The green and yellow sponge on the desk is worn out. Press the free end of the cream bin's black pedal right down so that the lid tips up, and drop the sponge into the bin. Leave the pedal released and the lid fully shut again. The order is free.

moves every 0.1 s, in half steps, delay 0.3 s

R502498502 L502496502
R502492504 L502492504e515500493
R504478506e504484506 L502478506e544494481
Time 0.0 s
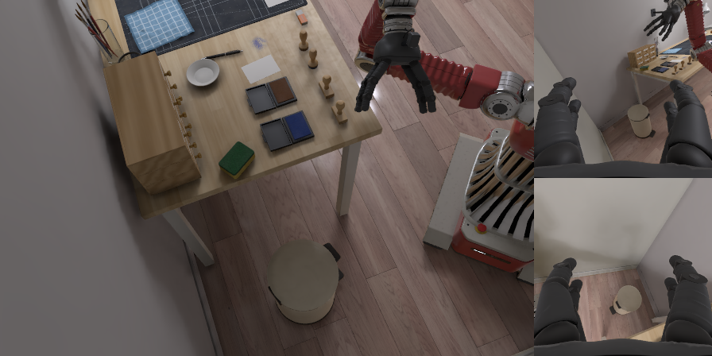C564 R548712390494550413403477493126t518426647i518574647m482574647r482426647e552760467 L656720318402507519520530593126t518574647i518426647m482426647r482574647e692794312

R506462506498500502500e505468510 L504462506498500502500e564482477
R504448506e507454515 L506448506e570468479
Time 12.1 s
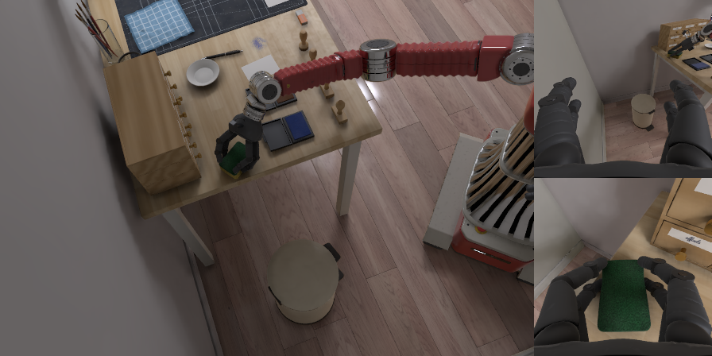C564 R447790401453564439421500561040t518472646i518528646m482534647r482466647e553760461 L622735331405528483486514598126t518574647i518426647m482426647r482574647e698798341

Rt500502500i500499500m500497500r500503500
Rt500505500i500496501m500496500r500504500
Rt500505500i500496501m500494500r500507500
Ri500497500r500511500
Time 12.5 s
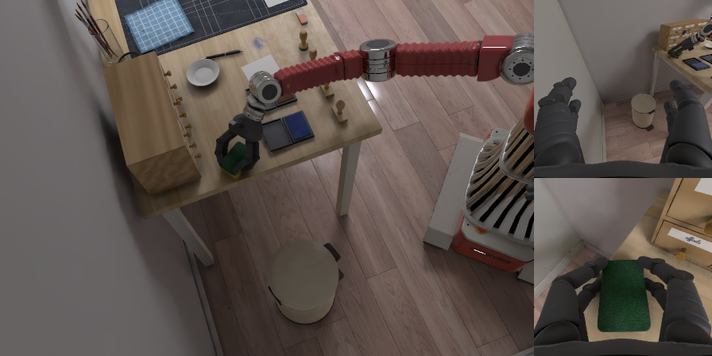C564 R447790401453564439421500561041t518471647i518528646m482534647r482465647e553760461 L622735331405528483486514598126t518574647i518426647m482426647r482574647e698798341

Rr500506499
Rt500502499i500497499m500497499r500502499
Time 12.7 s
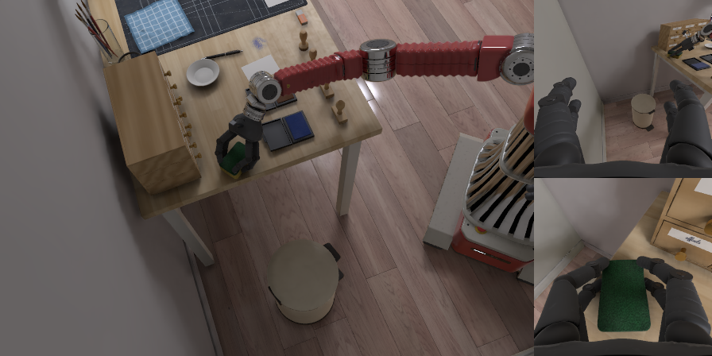C564 R447790401453564439421500561036t518474647i518526647m482535647r482465647e553760461 L622735331405528483486514598126t518574647i518426647m482426647r482574647e698798341

Rt500506498i500491497m500490497r500508497
Rt500503499i500496499m500495498r500506499
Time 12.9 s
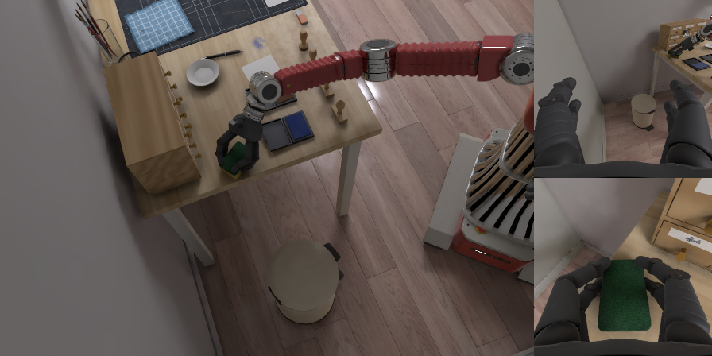C564 R447790401453564439421500561032t518476647i518524647m482534648r482468648e553760461 L622735331405528483486514598126t518574647i518426647m482426647r482574647e698798341

Rt500508498i500489497m500485497r500516497
Rt500513495i500482493m500476493r500526493
Rt500500501i500500501m500496500r500503500
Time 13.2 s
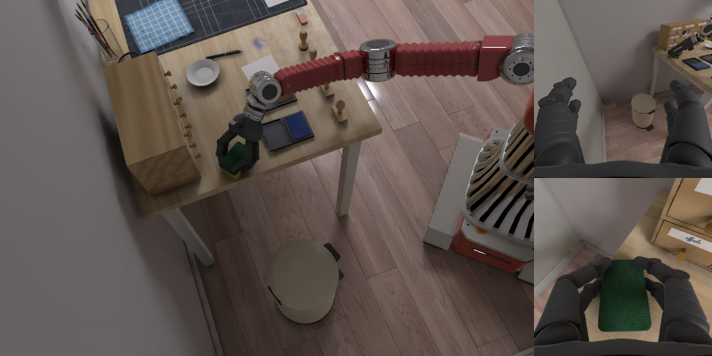C564 R447790401453564439421500561027t518478646i518521646m482533647r482467647e553760461 L622735331405528483486514598126t518574647i518426647m482426647r482574647e698798341

Rt500490503i500513504m500495501r500503501
hold
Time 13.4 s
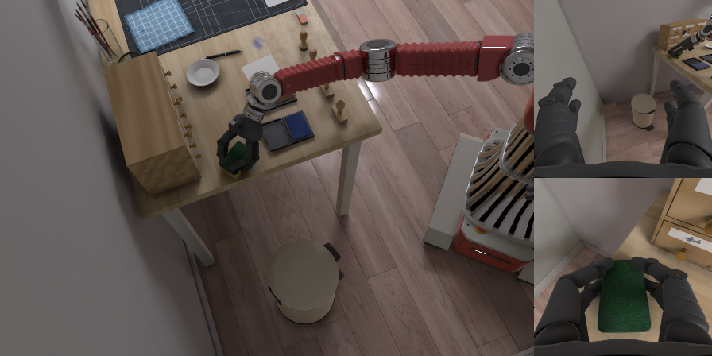C564 R447790401453564439421500561020t518481645i518517645m482532646r482469647e553760461 L622735331405528483486514598126t518574647i518426647m482426647r482574647e698798341

Rm500492500r500507500
Rm500490499r500509499
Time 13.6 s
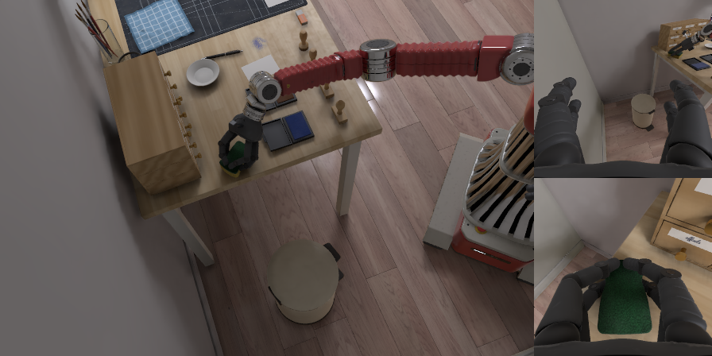C564 R447790401453564439421500561004t518488643i518508642m482527645r482475646e553760461 L622735331405528483486514598126t518574647i518426647m482426647r482574647e698798341

Rm500489499r500510499
R504484502m500489498r500511498
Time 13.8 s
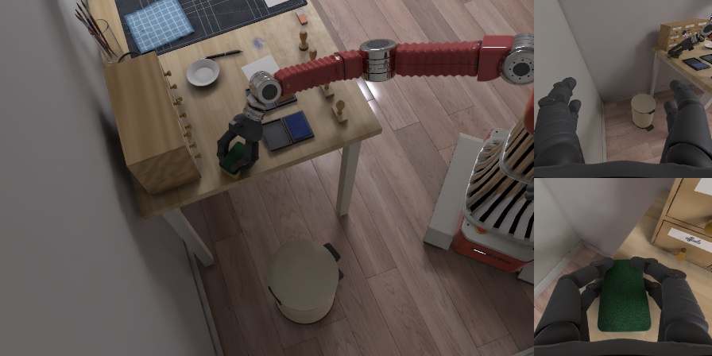C564 R447790401453564439421500561026t518478646i518521646m482530647r482470648e553760461 L622735331405528483486514598126t518574647i518426647m482426647r482574647e698798341

R510466503500498500500m500488498r500511498
R524450500502498500500m500488497r500512497e504488526
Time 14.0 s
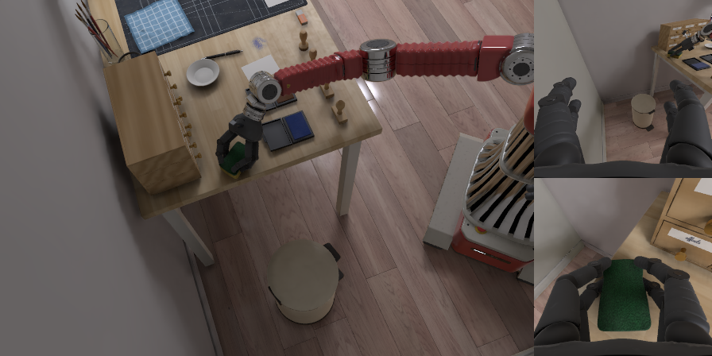C564 R447790401453564439421500561031t518477647i518524647m482529648r482471648e553760461 L622735331405528483486514598126t518574647i518426647m482426647r482574647e698798341

R541442493504496500500m500488497e509494535
R557452482506494500500m500488496r500512496e514514531
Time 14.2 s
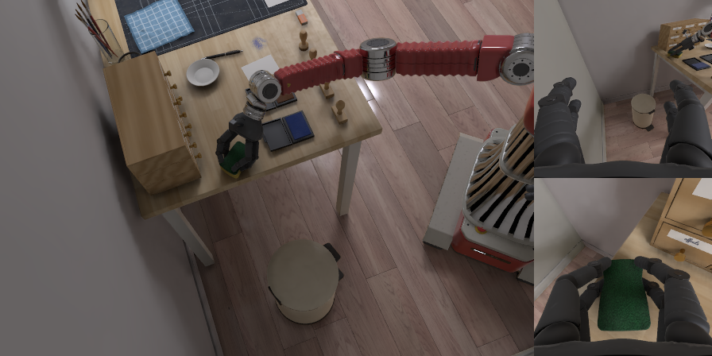C564 R448788401453564439421500561031t518476647i518524647m482528648r482472648e553760462 L622736331405528483486514598126t518574647i518426647m482426647r482574647e698798341

R570464475506492502500r500512496
R580478470506492502500r500512496
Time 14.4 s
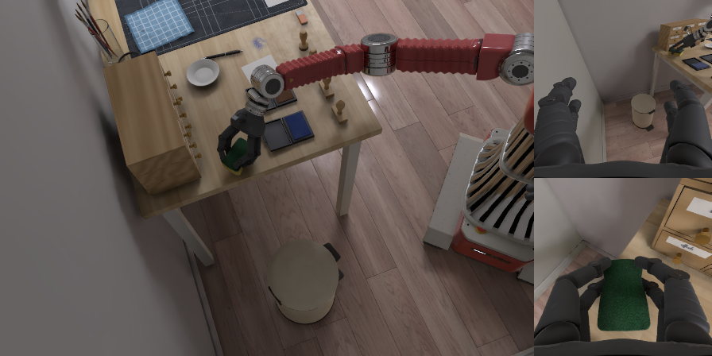C564 R451782401454565439420500560031t518476647i518524647m482527648r482473648e553758465 L622736331405528483486514598126t518574647i518426647m482426647r482574647e698798341

R587490466508492503500m500489497r500512497
R591500463508490503500
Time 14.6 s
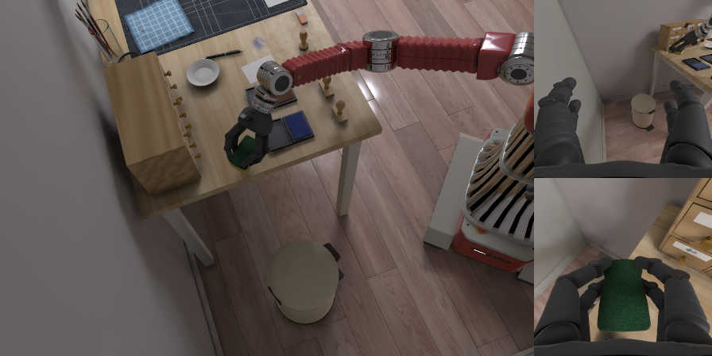C564 R457778398455566440419498558031t518476647i518524647m482525647r482474647e554759468 L622735331405527483486514598126t518574647i518426647m482426647r482574647e698798341

R593510463506488504500
R593518463506488504500
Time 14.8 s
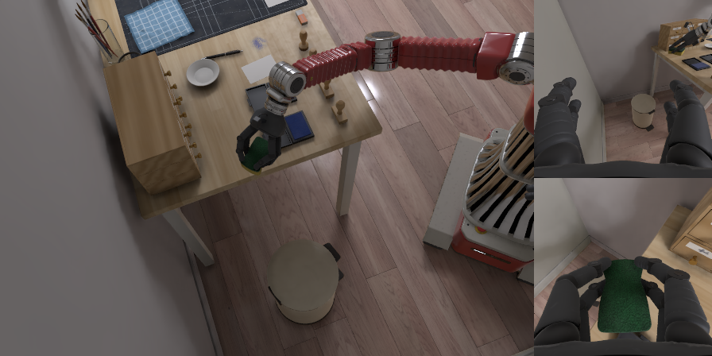C564 R467776395456567440417495556031t518476647i518524647m482525647r482475646e557763472 L622735331405528483486514598126t518574647i518426647m482426647r482574647e698798341

R595526461506490504500m500489496e523544510
R595530463506490504500r500511497e523540508
